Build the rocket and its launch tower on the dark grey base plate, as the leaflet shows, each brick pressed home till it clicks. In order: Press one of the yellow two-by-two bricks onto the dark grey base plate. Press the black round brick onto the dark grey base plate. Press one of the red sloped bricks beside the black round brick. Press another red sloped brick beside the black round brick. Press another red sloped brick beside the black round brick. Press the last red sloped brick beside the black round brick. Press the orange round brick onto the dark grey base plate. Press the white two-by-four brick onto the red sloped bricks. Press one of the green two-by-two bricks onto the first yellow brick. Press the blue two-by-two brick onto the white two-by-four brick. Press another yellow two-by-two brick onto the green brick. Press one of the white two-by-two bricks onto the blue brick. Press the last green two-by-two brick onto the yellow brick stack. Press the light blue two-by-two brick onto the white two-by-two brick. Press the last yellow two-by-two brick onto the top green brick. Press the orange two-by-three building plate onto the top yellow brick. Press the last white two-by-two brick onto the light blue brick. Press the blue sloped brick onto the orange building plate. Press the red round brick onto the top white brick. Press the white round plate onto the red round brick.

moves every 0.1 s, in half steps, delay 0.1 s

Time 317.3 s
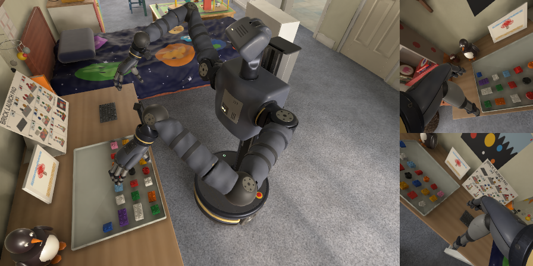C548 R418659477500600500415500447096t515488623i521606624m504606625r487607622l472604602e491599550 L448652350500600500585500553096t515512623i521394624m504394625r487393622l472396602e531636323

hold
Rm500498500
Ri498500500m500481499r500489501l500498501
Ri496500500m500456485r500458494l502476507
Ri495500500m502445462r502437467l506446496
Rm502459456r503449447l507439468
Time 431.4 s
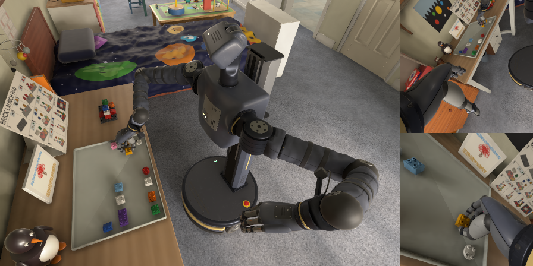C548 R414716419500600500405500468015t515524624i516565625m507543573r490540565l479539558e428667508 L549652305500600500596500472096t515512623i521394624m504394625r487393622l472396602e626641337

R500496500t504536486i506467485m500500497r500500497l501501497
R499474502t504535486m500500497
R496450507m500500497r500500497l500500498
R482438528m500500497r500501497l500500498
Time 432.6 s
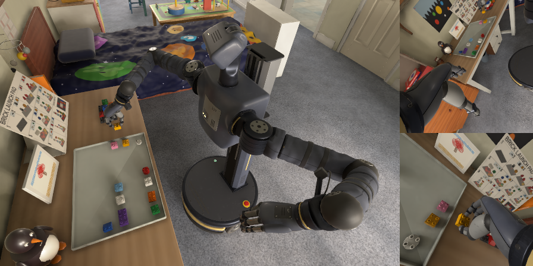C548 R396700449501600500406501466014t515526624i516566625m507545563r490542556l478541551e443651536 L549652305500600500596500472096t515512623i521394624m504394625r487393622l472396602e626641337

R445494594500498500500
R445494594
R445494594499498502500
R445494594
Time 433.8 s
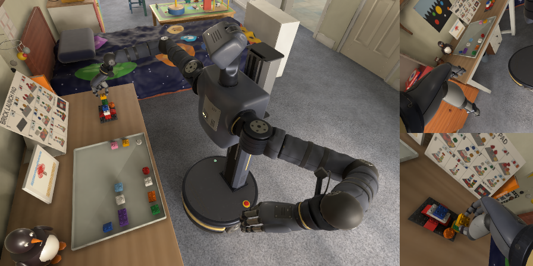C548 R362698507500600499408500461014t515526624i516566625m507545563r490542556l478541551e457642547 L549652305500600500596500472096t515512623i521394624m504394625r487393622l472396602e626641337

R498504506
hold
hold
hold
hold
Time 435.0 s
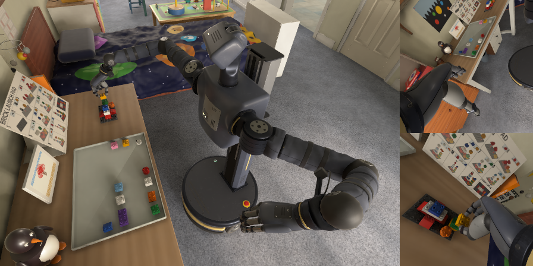C548 R361700509500600500408500461014t515526624i516566625m507545563r490542556l478541551e457643546 L549652305500600500596500472096t515512623i521394624m504394625r487393622l472396602e626641337

R496526501500506500500
R498522499
R500516500
R502510501
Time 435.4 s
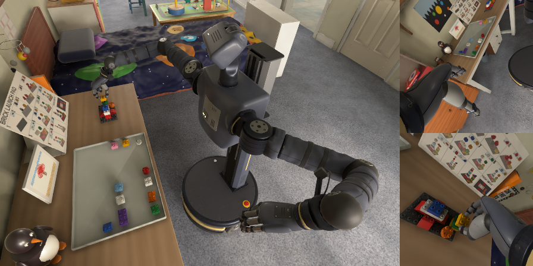C548 R360704509500600500406500465014t515526624i516566625m507545563r490542556l478541551e456643546 L549652305500600500596500472096t515512623i521394624m504394625r487393622l472396602e626641337

R500512500
R500514500
R500518500
R500524500
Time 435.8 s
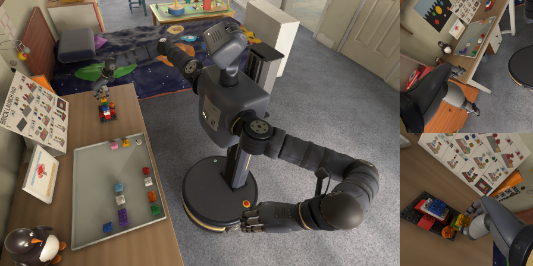C548 R360706509500600500406500465014t515526624i516565625m507545563r490542556l478541551e456644546 L550652305500600500596500472096t515512623i521394624m504394625r487393622l472396602e626641337

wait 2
R500518500
hold
Rt504527491i504474490r500501500
R500512500t501509498i501491498r500501500
R500506500t500499500i499501500r500499500
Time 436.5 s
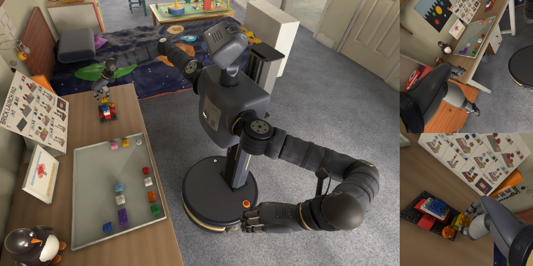C548 R360707509499600500406499465015t515526624i517566625m507545563r490543556l478541551e455644546 L550652305499600500596501472096t515512623i521394624m504394625r487393622l472396602e626641337

R501504498t499498500i498502500r500499500
R500502500t500497500i500503500
R500500500t500497500i500504500
Rt500490500i500510500m500499505r500500503l500500503
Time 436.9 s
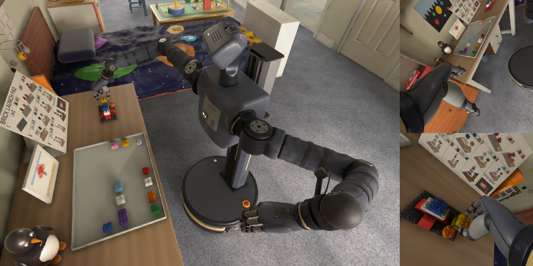C548 R360707509500600500406500465020t515522624i516569625m507545563r490542556l478541551e455644546 L549652305500600500596500472096t515512623i521394624m504394625r487393622l472396602e626641337

R500496500t500492500m500498507r500499504l500499503
R501492498t500495500m500498507r500499507l501498506
R506478489m499500506
R511464472t500501500r500499504l500500503
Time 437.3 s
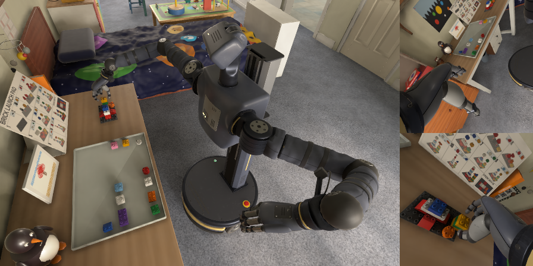C548 R360706509500600500406500465031t515514624i515578625m507543570r490541562l478540556e455644546 L549652305500600500596500472096t515512623i521394624m504394625r487393622l472396602e626641337

R521466444m500501503r500500502l500500502
R530478415r500500502l500500502
R537490401501498498500m500500501r500500502
R539496397
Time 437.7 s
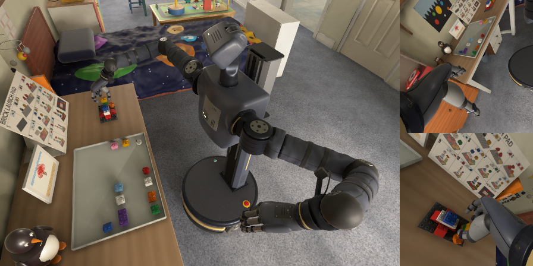C548 R365700495500600500406500465031t515515624i515578625m506544574r490540565l478539559e456643546 L549652305500600500596500472096t515512623i521394624m504394625r487393622l472396602e626641337

R538500399
R538502399e469514479
R536502398e464514475
R536502398e461516470
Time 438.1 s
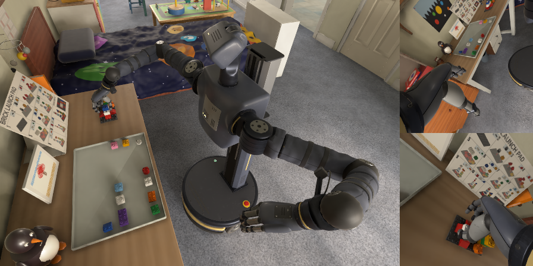C548 R374700473501600500407501464031t515515624i515578625m506543574r490540566l478539559e451646542 L549652305500600500596500472096t515512623i521394624m504394625r487393622l472396602e626640337

R538502399
R538502399500498500500
R538502399
R538502399
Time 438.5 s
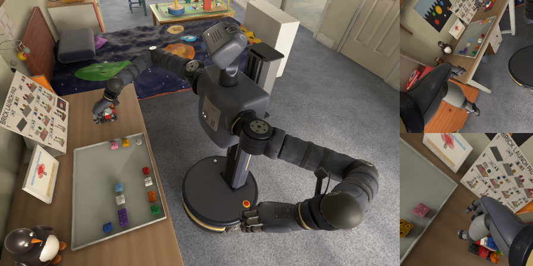C548 R382700451500600500407500463030t515515624i515578625m506543574r490540566l478539559e442650534 L549652305500600500596500472096t515512623i521394624m504394625r487393622l472396602e626641337

R539502397
R539502397e450522424
R538500399e453518421
R538500399e457520414
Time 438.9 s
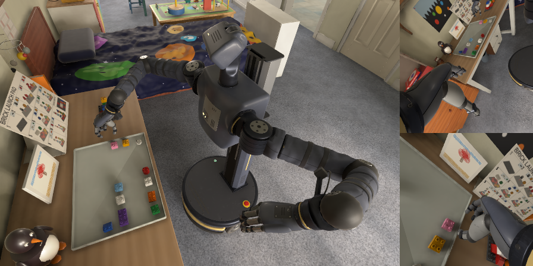C548 R391701429500600500407500463030t515515624i515578625m506543574r490540566l478539559e431656520 L549652305500600500596500472096t515512623i521394624m504394625r487393622l472396602e626641337

R538502399500498500500e462520411
R538502399
R538502399
R538502399
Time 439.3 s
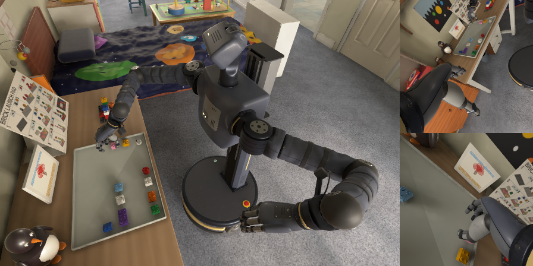C548 R399701407500600500407500463030t515515624i515578625m506543574r490540566l478539559e423660500 L549652305500600500596500472096t515512623i521394624m504394625r487393622l472396602e626641337

R538502399e486508398
R538502399e493504396
R538500399e499502396
R538502399498498499500
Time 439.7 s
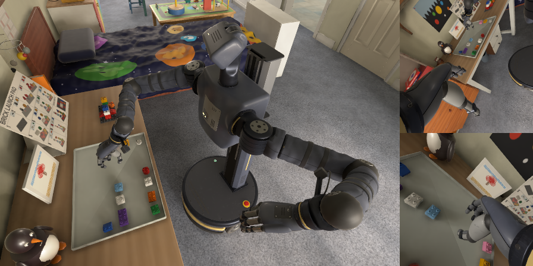C548 R408701385500600501407501462030t515515624i515578625m506543574r490540566l478539559e420662477 L549652305500600500596500472096t515512623i521394624m504394625r487393622l472396602e626641337

R538502399
R537506401
R536514406
R532524416e529504419
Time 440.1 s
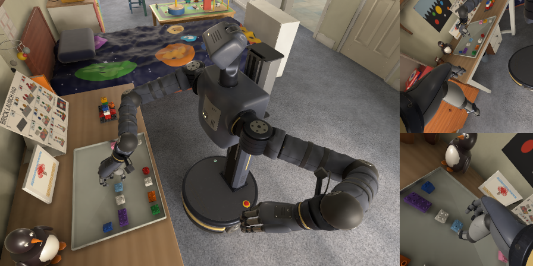C548 R416702363501600500408501462030t515515624i515578625m506543574r490540566l478539559e423664454 L549652305500600500596500472096t515512623i521394624m504394625r487393622l472396602e626641337

R522532446
R510534476
R502524494
hold
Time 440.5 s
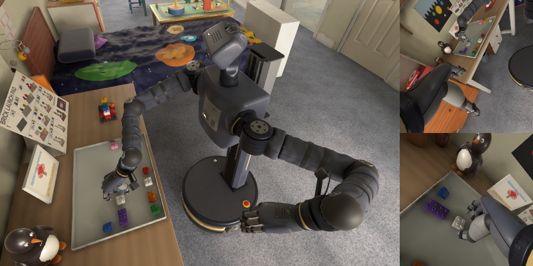C548 R420709353501600500408501462030t515515624i515578625m506543574r490540566l478539559e428666442 L549652305500600500596500472096t515512623i521394624m504394625r487393622l472396602e626641337

hold
hold
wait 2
R499500502
hold
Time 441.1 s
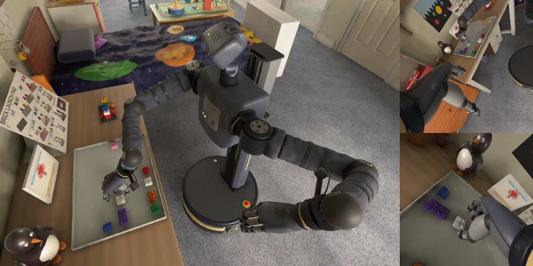C548 R420709353501600500408500462030t515515624i515578625m506543574r490540566l478539559e428666442 L549652305500600500596500472096t515512623i521394624m504394625r487393622l472396602e626641337

hold
hold
R499514504t500505500i499495500
R498526506
R499528504500498500500i500495500
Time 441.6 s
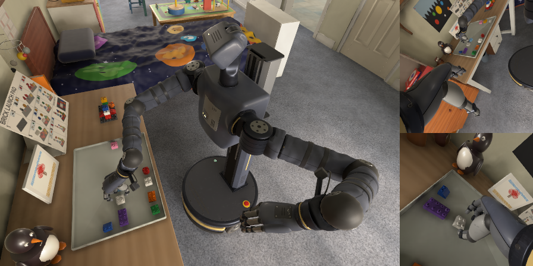C548 R420711353501600500408501462027t515518624i515576625m506543574r490540566l478539559e428667443 L549652305500600500596500472096t515512623i521394624m504394625r487393622l472396602e626641337

R499524502t500504500i500495500
R500518500i500495500
R500512500t500503500i500495500
Rt500503500i500495500
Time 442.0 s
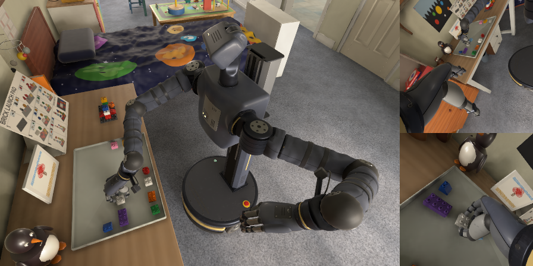C548 R420716353501600500408500461020t515522624i515570625m506543574r490540566l478539559e429669444 L549652305500600500596500472096t515512623i521394624m504394625r487393622l472396602e626641337

Rt500503500i500495500
Rt500503500i500497500
Rt501506499i501493498
Rt502519495i503480493m500500497r500500497l501500498
Rt503532488i505468486
